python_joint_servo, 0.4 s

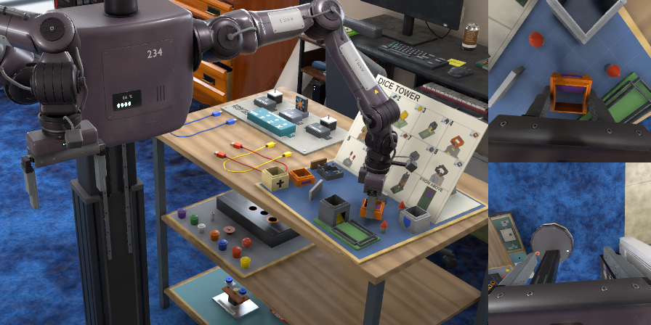R joints -14 132 36 129 -73 40 153, 366 -248 1211, 0 0 -100, 0 -100 0, 110. L joints 23 95 -74 83 -39 10 -55, 244 616 841, -1 -1 -100, 65 -76 0, 57. Torso joints 829. Base. Camera 1440 -571 1861, -74 48 -48, 53 85 2
right.servo_j([-0.242, 2.298, 0.627, 2.244, -1.273, 0.706, 2.678])
right.gripper.move(0.110)
left.servo_j([0.398, 1.663, -1.297, 1.457, -0.687, 0.179, -0.968])
left.gripper.move(0.057)
torso.move(0.829)
base.move(0.000, 0.000, 0.000)

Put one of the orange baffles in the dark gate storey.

right.servo_j([-0.241, 2.299, 0.627, 2.242, -1.275, 0.709, 2.676])
left.servo_j([0.481, 1.859, -1.255, 1.744, -0.842, 0.150, -1.212])
left.gripper.move(0.054)
torso.move(0.828)
